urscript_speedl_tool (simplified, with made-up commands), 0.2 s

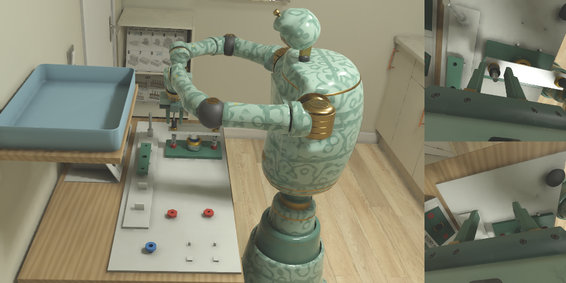R -89 822 1752, 0 100 0, 100 0 5, 64. L -89 820 1578, -2 97 25, 100 0 5, 36. Base. Camera 964, 3 50 87, 100 -7 0

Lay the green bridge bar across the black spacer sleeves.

right: speedl(in_tool([-0.033, -0.039, -0.010, 0.00, 0.00, 0.00]), a=5)
right: rq_move(108)
left: speedl(in_tool([-0.043, -0.004, -0.028, 0.00, 0.00, 0.00]), a=5)
left: rq_move(172)
set_base([0.000, 0.000, 0.00])
